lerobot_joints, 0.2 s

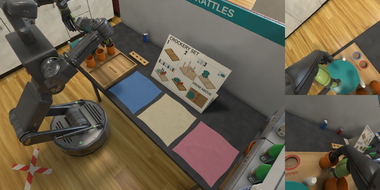R joints 111 0 -110 103 -103 98 -48, 441 12 897, 7 -9 -99, 83 -54 11, 21, tips 15 29 124, 24 65 125, 7 65 125, -10 40 66, -21 39 59. L joints 92 69 -68 130 103 -103 157, 350 228 969, 11 -64 -76, 1 -77 64, 67, tips 15 -6 125, 21 -88 125, 4 -88 125, -12 -88 122, -27 -90 109. Torso joints 322. Base. Camera -18 -945 1753, 37 44 -82, 77 -64 0
{"right_j1.pos": 111.3, "right_j2.pos": 0.0, "right_j3.pos": -109.8, "right_j4.pos": 102.7, "right_j5.pos": -103.3, "right_j6.pos": 97.6, "right_j7.pos": -47.8, "right_grip.pos": 22, "right_thumb_x.pos": 14.9, "right_thumb_y.pos": 29.1, "right_thumb_z.pos": 124.4, "right_index_x.pos": 24.0, "right_index_y.pos": 65.1, "right_index_z.pos": 124.8, "right_middle_x.pos": 6.8, "right_middle_y.pos": 64.8, "right_middle_z.pos": 124.8, "right_ring_x.pos": -9.8, "right_ring_y.pos": 40.4, "right_ring_z.pos": 66.0, "right_little_x.pos": -21.1, "right_little_y.pos": 39.4, "right_little_z.pos": 59.4, "left_j1.pos": 91.5, "left_j2.pos": 68.8, "left_j3.pos": -67.8, "left_j4.pos": 129.9, "left_j5.pos": 102.7, "left_j6.pos": -102.9, "left_j7.pos": 157.2, "left_grip.pos": 69, "left_thumb_x.pos": 15.0, "left_thumb_y.pos": -6.3, "left_thumb_z.pos": 124.6, "left_index_x.pos": 21.1, "left_index_y.pos": -87.8, "left_index_z.pos": 125.2, "left_middle_x.pos": 4.5, "left_middle_y.pos": -88.0, "left_middle_z.pos": 125.4, "left_ring_x.pos": -12.1, "left_ring_y.pos": -88.0, "left_ring_z.pos": 121.5, "left_little_x.pos": -27.1, "left_little_y.pos": -90.5, "left_little_z.pos": 108.8, "t1.pos": 322.0, "forward.pos": 0.0, "left.pos": 0.0, "turn_left.pos": 0.0}

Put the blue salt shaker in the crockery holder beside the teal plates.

{"right_j1.pos": 113.4, "right_j2.pos": 0.7, "right_j3.pos": -107.9, "right_j4.pos": 102.5, "right_j5.pos": -101.5, "right_j6.pos": 98.7, "right_j7.pos": -49.7, "right_grip.pos": 22, "right_thumb_x.pos": 15.0, "right_thumb_y.pos": 29.2, "right_thumb_z.pos": 124.5, "right_index_x.pos": 24.1, "right_index_y.pos": 65.0, "right_index_z.pos": 124.8, "right_middle_x.pos": 6.8, "right_middle_y.pos": 65.5, "right_middle_z.pos": 124.1, "right_ring_x.pos": -9.8, "right_ring_y.pos": 40.0, "right_ring_z.pos": 65.4, "right_little_x.pos": -20.9, "right_little_y.pos": 39.4, "right_little_z.pos": 59.6, "left_j1.pos": 91.5, "left_j2.pos": 68.8, "left_j3.pos": -67.8, "left_j4.pos": 129.9, "left_j5.pos": 102.7, "left_j6.pos": -102.9, "left_j7.pos": 157.2, "left_grip.pos": 69, "left_thumb_x.pos": 15.1, "left_thumb_y.pos": -5.6, "left_thumb_z.pos": 124.6, "left_index_x.pos": 21.0, "left_index_y.pos": -87.8, "left_index_z.pos": 125.3, "left_middle_x.pos": 4.5, "left_middle_y.pos": -88.1, "left_middle_z.pos": 125.4, "left_ring_x.pos": -12.1, "left_ring_y.pos": -88.2, "left_ring_z.pos": 121.5, "left_little_x.pos": -27.7, "left_little_y.pos": -90.0, "left_little_z.pos": 108.9, "t1.pos": 322.1, "forward.pos": 0.0, "left.pos": -0.2, "turn_left.pos": 0.0}
